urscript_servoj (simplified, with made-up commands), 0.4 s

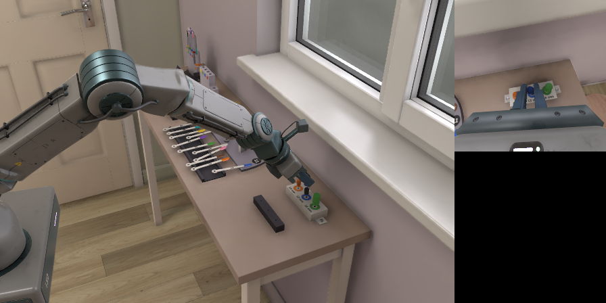R joints 12 51 26 83 112 -17 55, 798 61 82, 65 6 -76, 8 -100 -1, 14. Torso joints 481. Camera 419 -785 772, 17 82 -55, 98 -22 -3
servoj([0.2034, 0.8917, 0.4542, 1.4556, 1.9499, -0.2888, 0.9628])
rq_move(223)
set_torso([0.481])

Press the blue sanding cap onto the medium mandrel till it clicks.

servoj([0.1976, 0.8946, 0.4436, 1.4566, 1.9421, -0.2811, 0.9745])
rq_move(235)
